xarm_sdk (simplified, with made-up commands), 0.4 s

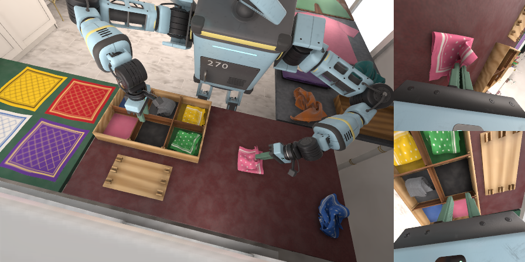R 418 -289 202, 1 1 -100, 100 -1 1, 29. L 405 231 56, 2 -65 -76, 6 -75 65, 3. Base. Camera 785 -43 793, -51 -4 -86, -22 97 9
right.set_servo_cartesian([418.0, -289.2, 202.2, 179.6, -0.7, 89.3])
right.set_gripper_position(222)
left.set_servo_cartesian([405.0, 230.6, 56.1, 139.1, 1.2, 3.2])
left.set_gripper_position(23)
base.move(0.0, 0.0, 0.0)

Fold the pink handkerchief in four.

right.set_servo_cartesian([418.1, -289.2, 202.0, 179.6, -0.7, 89.3])
left.set_servo_cartesian([403.7, 248.2, 30.2, 133.3, 1.0, 3.1])
left.set_gripper_position(27)
